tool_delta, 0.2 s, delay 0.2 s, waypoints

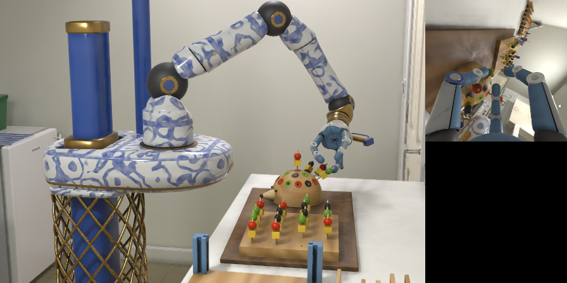R 303 389 1611, -26 45 -85, -40 -86 -33, 32, tips 0 -24 146, 21 12 147, -21 12 146. Base. Camera 503, 0 20 98, 100 1 0

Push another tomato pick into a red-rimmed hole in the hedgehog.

R505523505497503509501t500500500i500500500m500500500 B500500500
